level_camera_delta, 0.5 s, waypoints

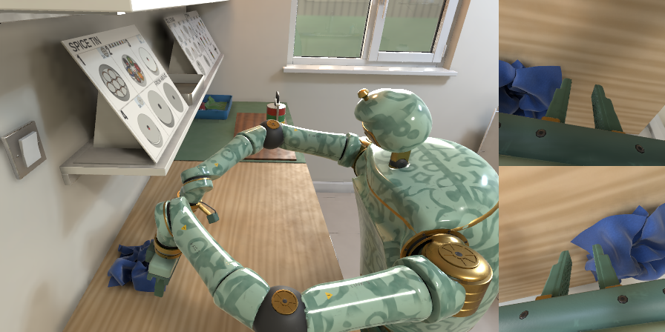R -215 624 725, -40 92 2, -7 -1 -100, 29. L -195 606 529, -24 97 2, -13 -1 -99, 29. Base. Camera 676, 1 47 88, 100 -2 0

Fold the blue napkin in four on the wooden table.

R480513488501497497500 L485512505500500501500 B500500500
